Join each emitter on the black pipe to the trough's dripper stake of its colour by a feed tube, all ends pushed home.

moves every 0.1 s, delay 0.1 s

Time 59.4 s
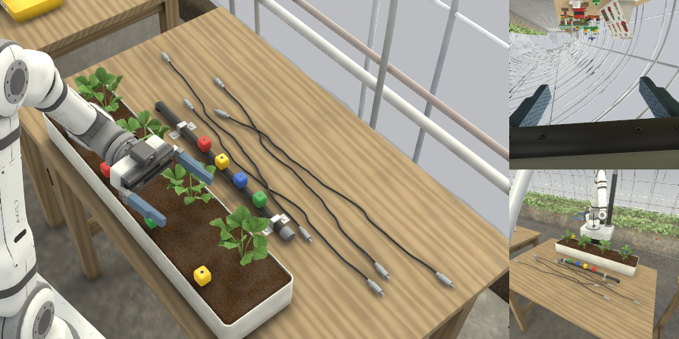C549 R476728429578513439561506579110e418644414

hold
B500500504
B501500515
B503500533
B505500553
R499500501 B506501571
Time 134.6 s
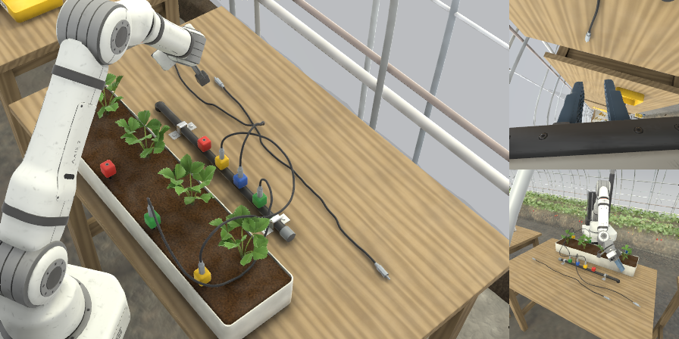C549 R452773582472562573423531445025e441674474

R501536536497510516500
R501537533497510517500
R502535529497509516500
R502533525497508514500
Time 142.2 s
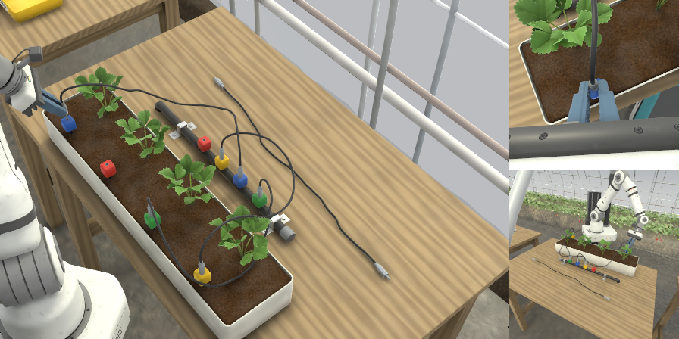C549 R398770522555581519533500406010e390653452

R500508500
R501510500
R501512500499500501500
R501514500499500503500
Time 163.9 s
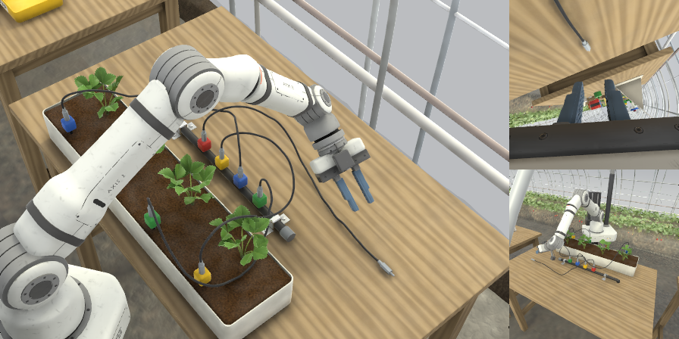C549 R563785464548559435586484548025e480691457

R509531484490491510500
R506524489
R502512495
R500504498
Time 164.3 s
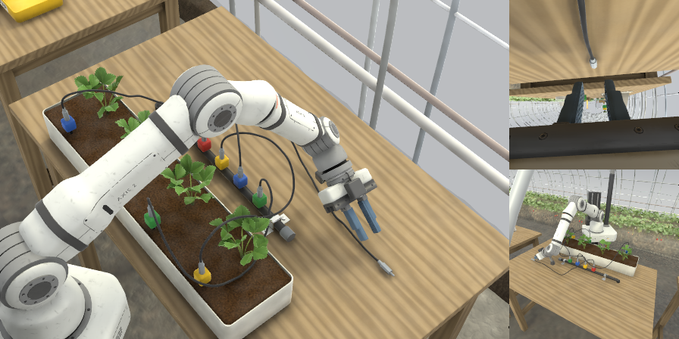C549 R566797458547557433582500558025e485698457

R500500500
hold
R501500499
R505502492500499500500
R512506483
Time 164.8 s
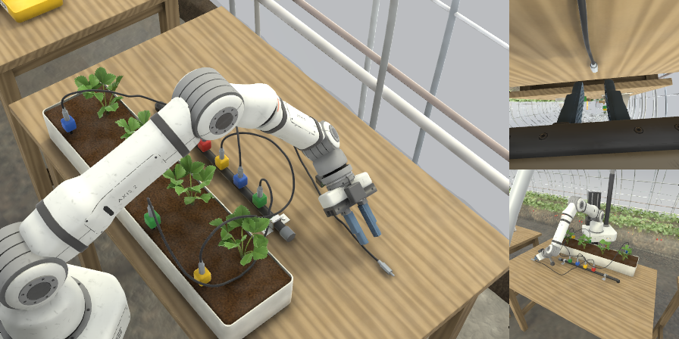C549 R566798457548557433582499558025e485698456

R517513476
R519518474500499500500
R515520480
R509518489
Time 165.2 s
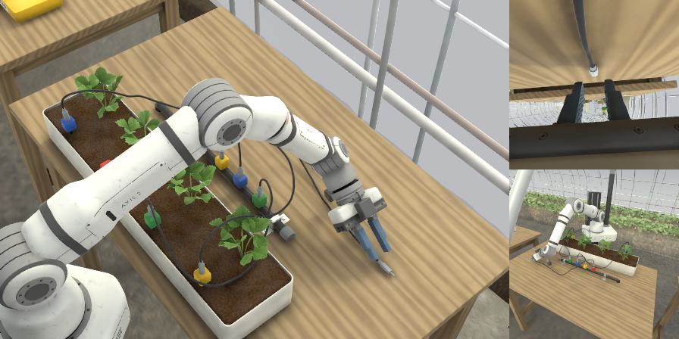C549 R573803448548557434581500559025e491703452

R503512496
hold
hold
R500500500500500500475
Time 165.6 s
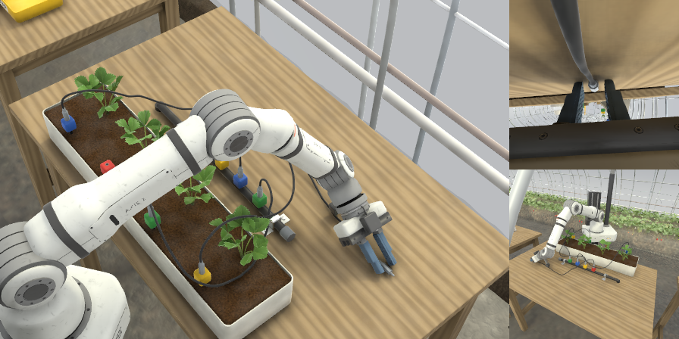C549 R574807446549557434581500559025e492705451

hold
hold
hold
hold
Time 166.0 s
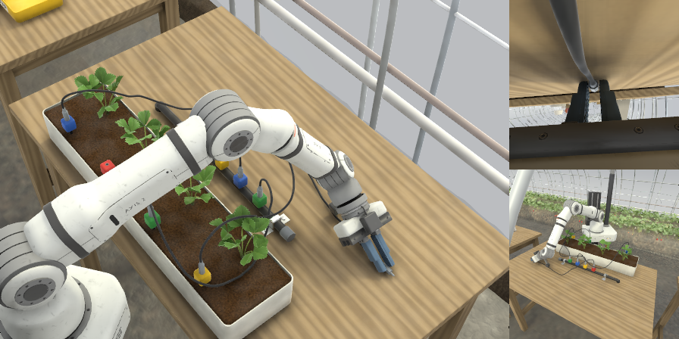C549 R574807446549557434581500559011e492705451

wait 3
R499489500
R497476501501500499500
R493461502505501495500
R489454504509503491500
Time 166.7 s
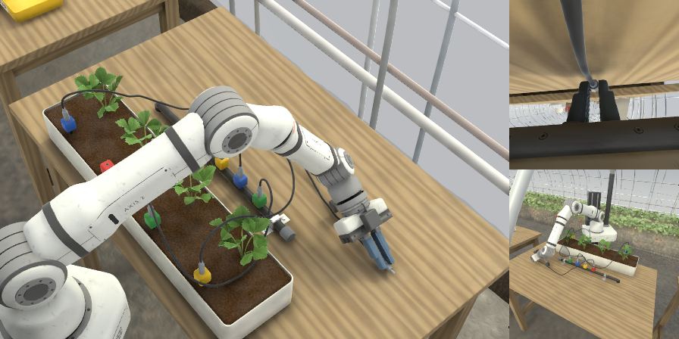C549 R574801446549558435581498559011e489697450

R484450506512504489500
R479450507513505489500
R474451507514505489500
R471453508515505489500
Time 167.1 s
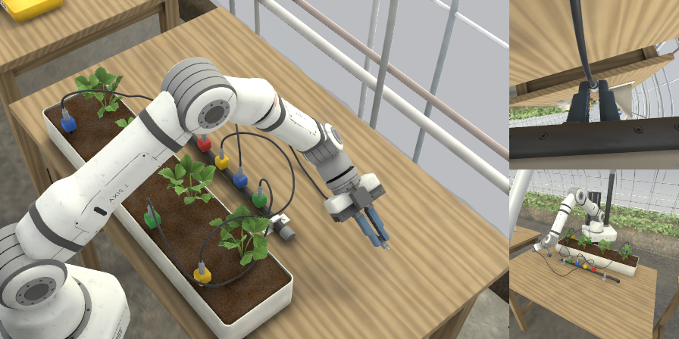C549 R565779449556560443582473551011e477677446

R467456509515505489500
R465458510515505490500
R463461511516505491500
R461463512517506491500
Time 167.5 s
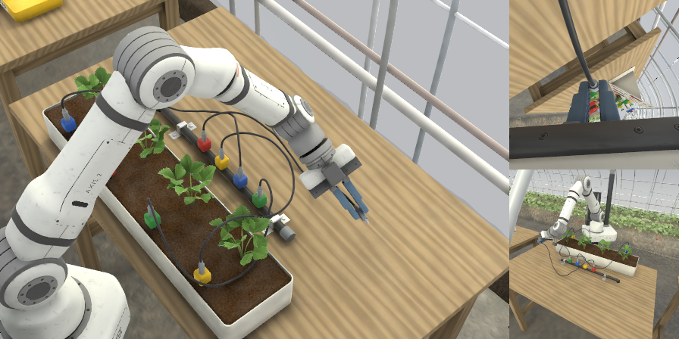C549 R553763453561562451579453539011e461660440

R459467512517506492500
R457469512516506492500
R456472512516506493500
R455475513517507494500
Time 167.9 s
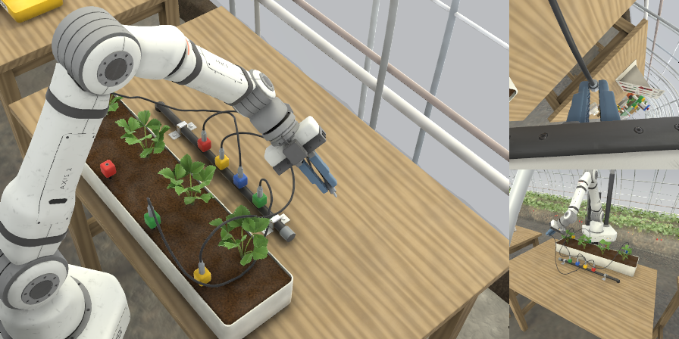C549 R536749458565565461575436519011e443648433

R454478513518507494500
R453481514518507495500
R452483514518507496500
R451486514517507496500
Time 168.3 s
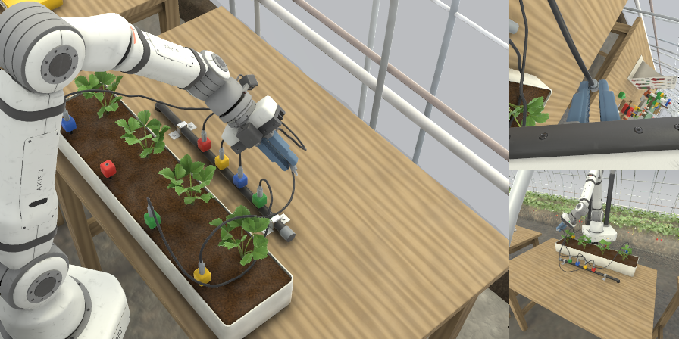C549 R517740464568568472570428495011e428641424

R451489514517507497500
R450491515518507497500
R450494515518508498500
R450497515518508499500
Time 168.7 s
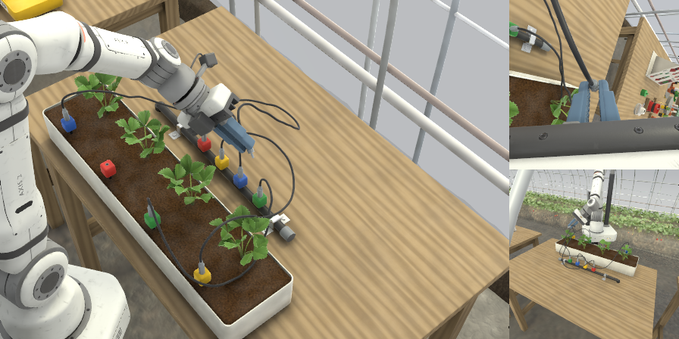C549 R494736470569570483563430467011e416639414

R450500515518508500500
R450502515518508501500
R450505515518508501500
R450508515517509502500
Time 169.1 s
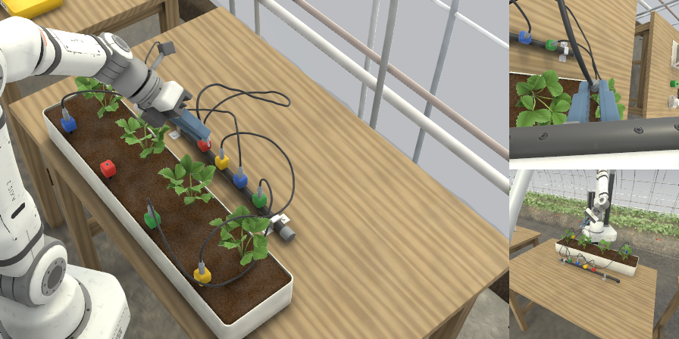C549 R475736475568573492558439446011e411638407

R451511515517509502500
R452513514517509503500
R454516514517509503500
R455519514517509504500
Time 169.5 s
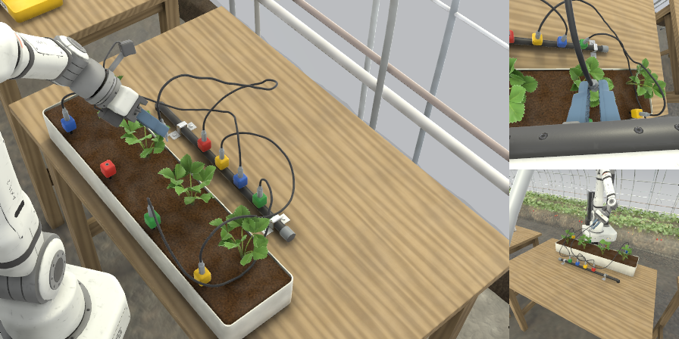C549 R456740480566575501551456426011e410638407

R456523514517509505500
R458526513516510506500
R461529512516510506500
R465531512516510506500
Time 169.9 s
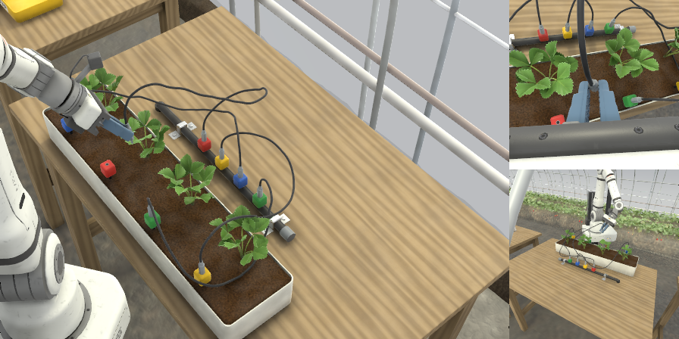C549 R438750485562578510541478412011e409639415

R470533509514509506500
R477532507512508506500
R485529505508505504500
R491523503
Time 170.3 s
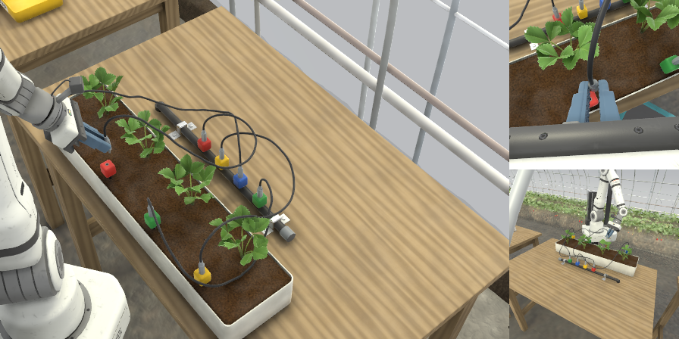C549 R427763489558579517531498405011e405641426

R496514501
R499505500500500501500
hold
hold
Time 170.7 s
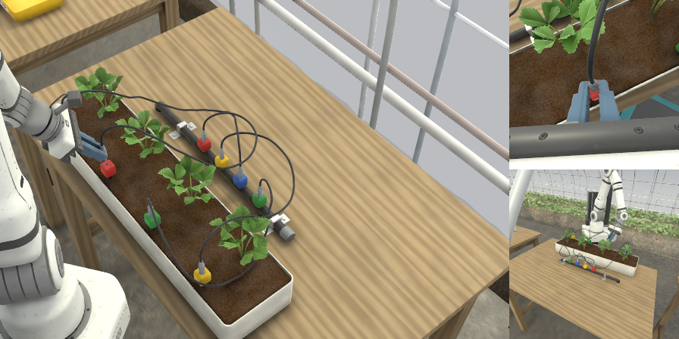C549 R425768489557580518530500405011e404642430

hold
hold
hold
R500503500
R501506500
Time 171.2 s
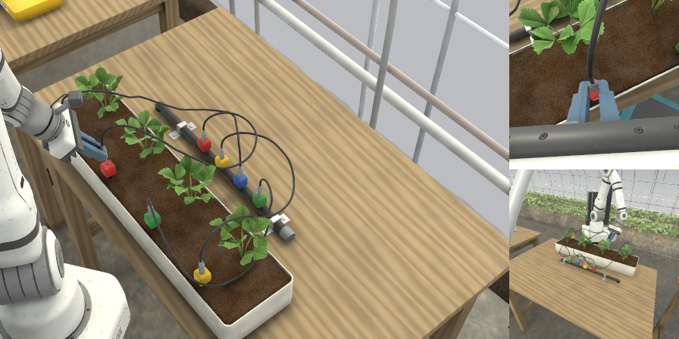C549 R425768489557580518530500405011e404642430

R501506500
R500505500
R500507500
R500509500
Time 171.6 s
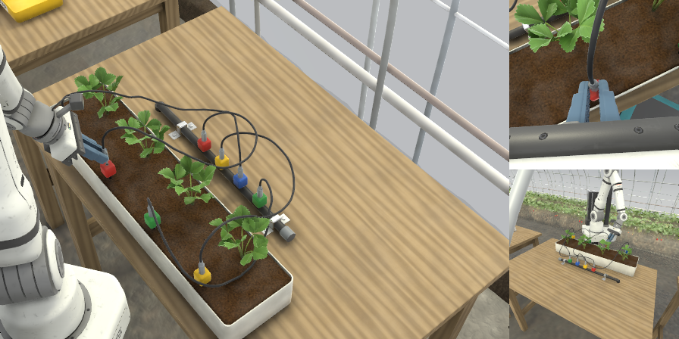C549 R426770489558580518530500405011e403643433

R500510500500500501500
R501512500499500502500
R501514500
R501515500498500503500
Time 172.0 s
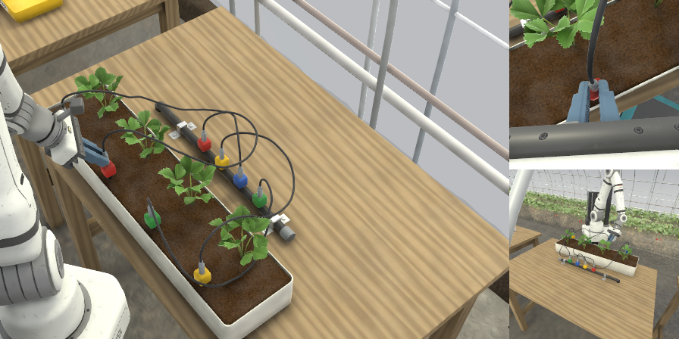C549 R426772489558580518530500405011e402643436

R501515500
hold
R501511500499500503500
hold
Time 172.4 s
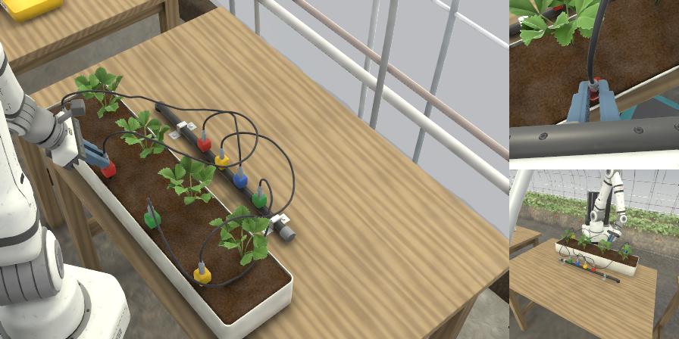C549 R426773489558580518530500405011e402644437

hold
R501506500499500502500
R500502500499500501500
R500499500
R500497500500500500500
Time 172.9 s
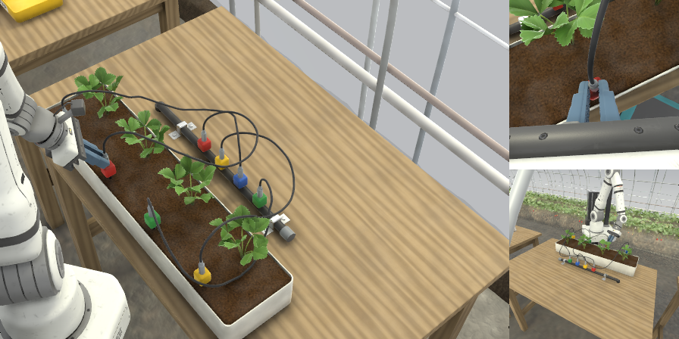C549 R426773489557580518530500405011e403644436

hold
hold
R500500500500500500500
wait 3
R500500500500500500514
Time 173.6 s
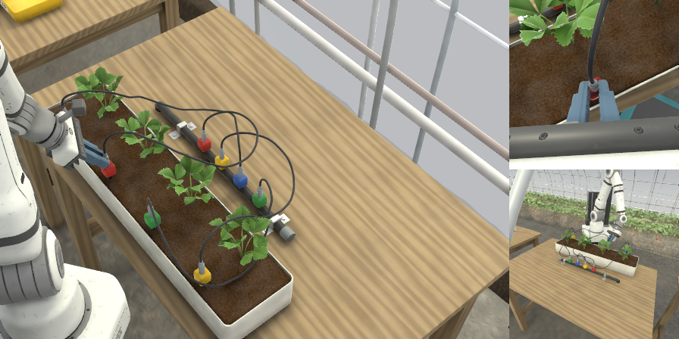C549 R426773489557580518530500405011e403644436

hold
hold
hold
R500499499
